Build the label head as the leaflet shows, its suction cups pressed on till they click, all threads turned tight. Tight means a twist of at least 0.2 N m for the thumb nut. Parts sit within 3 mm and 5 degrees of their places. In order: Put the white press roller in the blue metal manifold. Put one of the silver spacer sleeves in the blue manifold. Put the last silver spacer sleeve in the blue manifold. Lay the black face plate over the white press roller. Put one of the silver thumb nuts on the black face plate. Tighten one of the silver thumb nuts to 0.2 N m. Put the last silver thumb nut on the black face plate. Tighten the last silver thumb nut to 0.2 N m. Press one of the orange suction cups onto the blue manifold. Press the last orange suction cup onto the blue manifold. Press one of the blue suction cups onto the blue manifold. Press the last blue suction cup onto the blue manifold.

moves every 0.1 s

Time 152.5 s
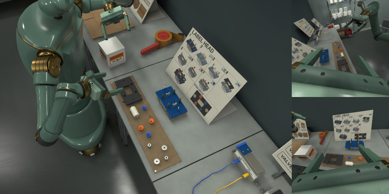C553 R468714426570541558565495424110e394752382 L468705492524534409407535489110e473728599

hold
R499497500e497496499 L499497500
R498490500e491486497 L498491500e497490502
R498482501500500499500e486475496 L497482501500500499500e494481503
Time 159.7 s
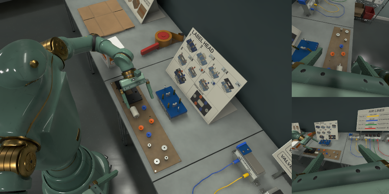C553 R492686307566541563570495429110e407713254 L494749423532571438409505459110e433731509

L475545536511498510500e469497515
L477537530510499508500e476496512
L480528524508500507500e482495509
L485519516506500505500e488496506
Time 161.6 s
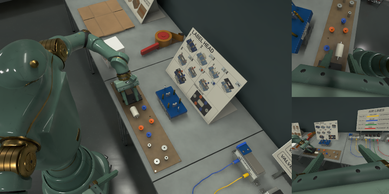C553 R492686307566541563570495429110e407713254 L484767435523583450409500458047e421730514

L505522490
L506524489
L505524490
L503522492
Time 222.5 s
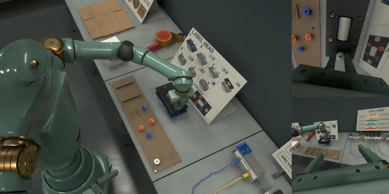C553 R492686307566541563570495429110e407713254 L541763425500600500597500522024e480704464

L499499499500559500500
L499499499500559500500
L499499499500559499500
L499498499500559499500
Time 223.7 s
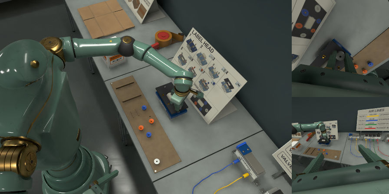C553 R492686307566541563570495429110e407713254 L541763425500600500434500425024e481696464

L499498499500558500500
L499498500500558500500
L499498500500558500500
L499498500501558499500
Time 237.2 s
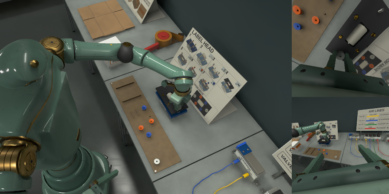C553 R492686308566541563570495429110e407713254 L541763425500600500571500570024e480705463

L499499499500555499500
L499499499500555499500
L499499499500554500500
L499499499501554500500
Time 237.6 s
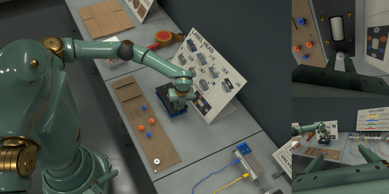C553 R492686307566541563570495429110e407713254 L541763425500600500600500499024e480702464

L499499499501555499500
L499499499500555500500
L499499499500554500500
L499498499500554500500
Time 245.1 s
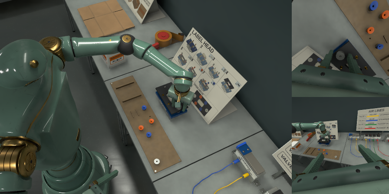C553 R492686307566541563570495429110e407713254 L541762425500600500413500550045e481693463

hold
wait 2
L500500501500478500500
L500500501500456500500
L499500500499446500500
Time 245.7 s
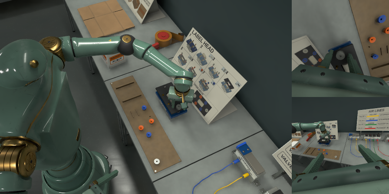C553 R492686307566541563570495429110e407713254 L541763425500600500401500512045e481693463

L499500500499446500500
L499499500499446500500
L499498500500449501500
L499489498500465500500
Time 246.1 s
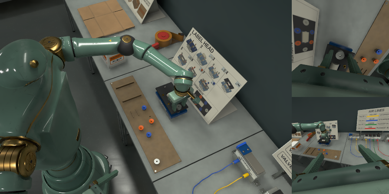C553 R492686307566541563570495429110e407713254 L541762425500600500419500442045e481695464

L496481492500482500500
L489481477500487500500
L482489462500484500500e502499490
L479497453500482500500
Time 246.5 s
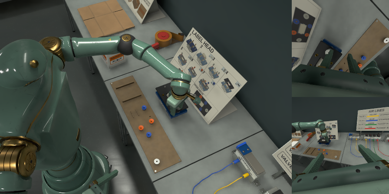C553 R492686307566541563570495429110e407713254 L536756414500600500434500425045e481692462

L478503452500481500500
L478506452500480500500
L478509453499480501500
L478512453499480501500
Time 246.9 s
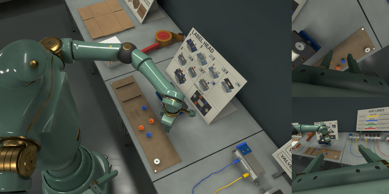C553 R492686307566541563570495429110e407713254 L526760391500600500461500408045e482696449

L479513453500480500500
L479515454500480500500
L479516455500481500500
L479520456499481500500
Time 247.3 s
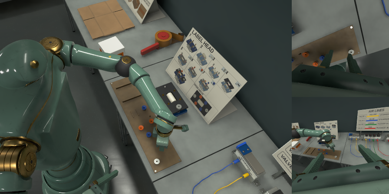C553 R492686307566541563570495429110e407713254 L518765374499600501485500401045e481700438

L481522460499482499500
L487521471500485499500
L492517483500490500500
L497510493500495500500
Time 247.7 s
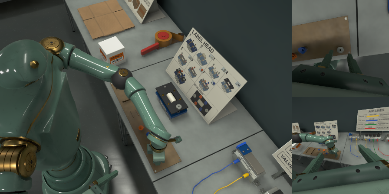C553 R492686307566541563570495429110e407713254 L513774364499600500504500400045e477706426

hold
hold
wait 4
L499507501
L498514502
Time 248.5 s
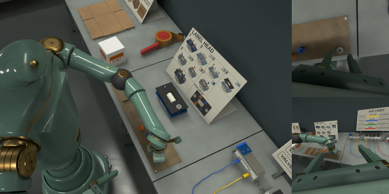C553 R492686307566541563570495429110e407713254 L513775364500600500505500400045e477707425

L498519502
L500519501
L500517500
L500513500
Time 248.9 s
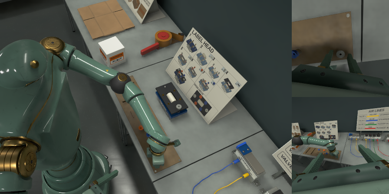C553 R492686307566541563570495429110e407713254 L513783364500600500505500400045e475712424

L499508501
hold
hold
hold
hold
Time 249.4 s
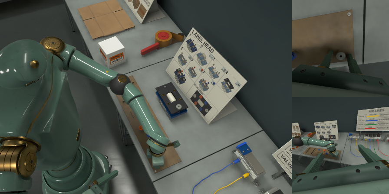C553 R492686307566541563570495429110e407713254 L513785364500600500505500400045e475713423

L500499500499500500460
L500499500499500500460
L500499500500500500471
hold
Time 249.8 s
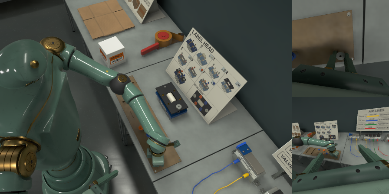C553 R492686307566541563570495429110e407713254 L513785364500600500505500400024e475713424

L500498500
L499489502500499500500
L500479506500497500500
L501471519500494500500e511489530
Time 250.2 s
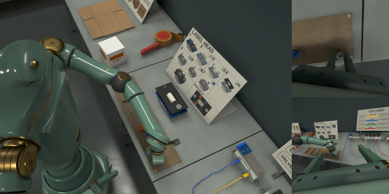C553 R492686307566541563570495429110e407713254 L513780365500600500506500400024e476710426

L502468534500491500500
L502471545500489500500
L503476550500489501500
L503480552500489501500
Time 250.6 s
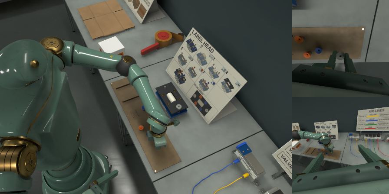C553 R492686307566541563570495429110e407713254 L514769381501600499520499402024e481705446

L503482553500489501500
L503484555500488501500
L504485555500488501500
L504487555500489501500
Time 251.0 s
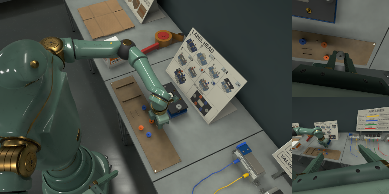C553 R492686307566541563570495429110e407713254 L516762404501600499536499407024e479702467

L504488555501489501500
L504489555501489501500
L505490555500489500500
L505492555500489500500
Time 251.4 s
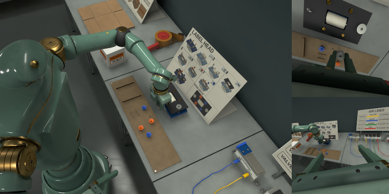C553 R492686307566541563570495429110e407713254 L518757426501600499551499414024e473698484

L506493555500488501500
L506496554501489501500
L507499550501490500500
L507502538500492500500
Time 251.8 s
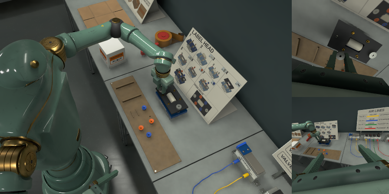C553 R492686307566541563570495429110e407713254 L521756448500600499564500423024e466697496

L506504524500494500500
L504504512
hold
hold
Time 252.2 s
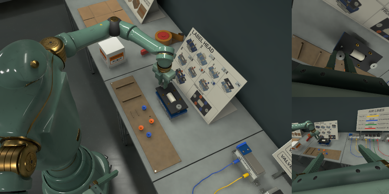C553 R492686307566541563570495429110e407713254 L523757455500600499568500426024e464697499

hold
hold
hold
L500499499
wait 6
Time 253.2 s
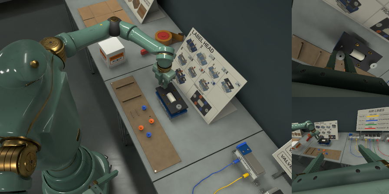C553 R492686307566541563570495429110e407713254 L523757455500600499568500426024e465697498

L502500502
L505500505
L507501506
L507502506
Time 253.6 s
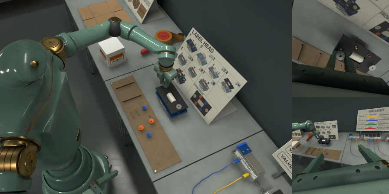C553 R492686307566541563570495429110e407713254 L525758457500600499568500426024e465697498

L504505504
L502507502
L500508500
L500508500
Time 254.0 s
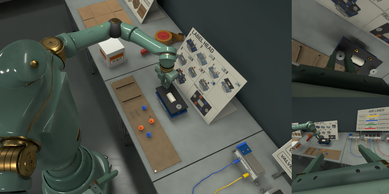C553 R492686307566541563570495429110e407713254 L526761457500600499568500426024e465699497

L500507500
L500507500
hold
hold
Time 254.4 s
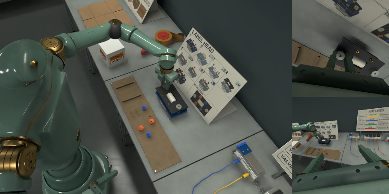C553 R491686307566541563570495429110e407713254 L526762457500600500568500426024e466700497

hold
L500503500500523499500
L500503500500546499500
L500502500500557500500
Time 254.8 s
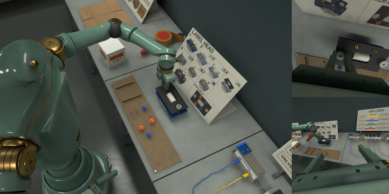C553 R491686307566541563570495429110e407713254 L526762458500600500533500405024e466698497

L500502499501558500500
L500502499501559499500
L500502499500559499500
L500502499500558500500
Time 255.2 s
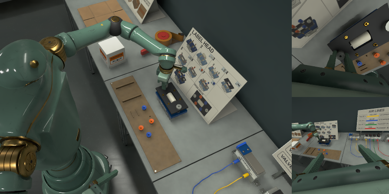C553 R491686307566541563570495429110e407713254 L526762458500600500452500412024e466695497

L500502499501558500500
L500502498500559499500
L500502498500559500500
L500502498500558500500
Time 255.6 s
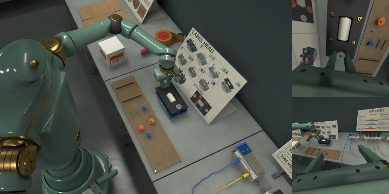C553 R491686308566541563570495429110e407713254 L526763458500600500403500477024e466693497

L500502498500558499500
L499502498501559499500
L499502498501559500500
L499502498500559500500
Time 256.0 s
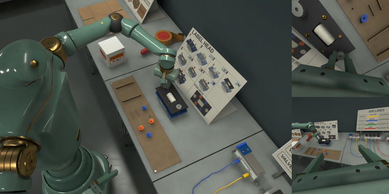C553 R492686307566541563570495429110e407713254 L526763458500600500417500556024e467690496

L499502498500558500500
L499502498501558500500
L499502498501555500500
L499501498500536500500
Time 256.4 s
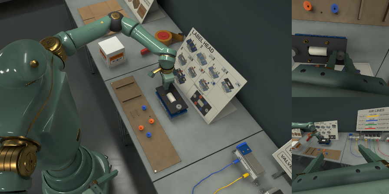C553 R492686307566541563570495429110e407713254 L526763458500600500481500598024e467688496

hold
hold
hold
L499501498500501500510
hold
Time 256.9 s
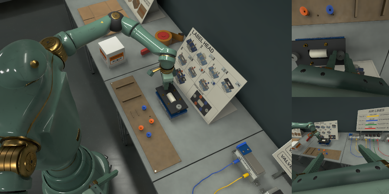C553 R492686307566541563570495429110e407713254 L526763458500600500486500599025e467688496

hold
L499500500
L499500501500487500500
L499500501500465501500
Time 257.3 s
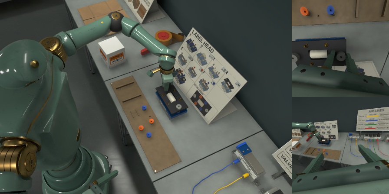C553 R492686307566541563570495429110e407713254 L526763457500600500480500598034e467688496

L500500500499449501500
L500499500499443500500
L499500501500442500500
L499499500500442500500
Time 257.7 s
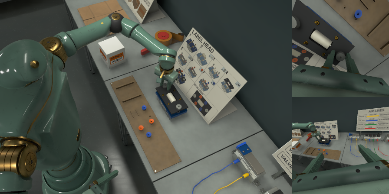C553 R492686307566541563570495429110e407713254 L526763457500600500417500556034e467690496

L500500500500442500500
L500500500499442500500
L500500500499442500500
L499500500499442500500
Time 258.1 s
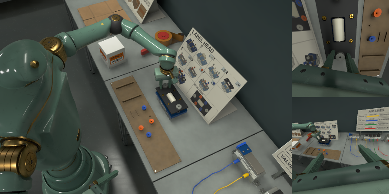C553 R492686307566541563570495429110e407713254 L526763457500600500403500476034e467693496

L500499500500443500500
L499500500500443500500
L499500500500442500500
L500499501500442500500
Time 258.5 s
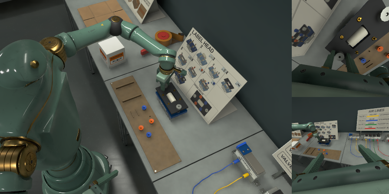C553 R492686307566541563570495429110e407713254 L526763457500600500453500412034e466695497

L499500501499442500500
L500500500499442500500
L499500500499442501500
L500499499500443500500
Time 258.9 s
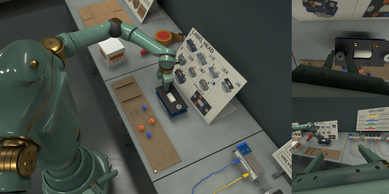C553 R492686307566541563570495429110e407713254 L526763457500600499534499406034e466698497

L499500500500443500500
L500500500500443500500
L499500501499442501500
L500500500499442501500
